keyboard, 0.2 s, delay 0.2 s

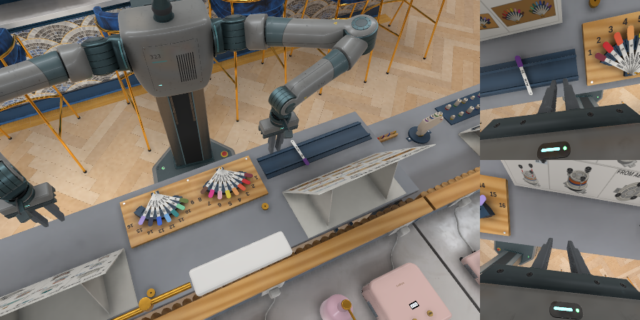R -583 954 379, 0 100 0, -92 0 -40, 38. L 136 994 682, -1 100 0, -93 -1 -37, 17. Base. Camera 1067, 1 85 53, 100 -1 0

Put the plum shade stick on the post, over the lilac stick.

L> d23 f13 w11
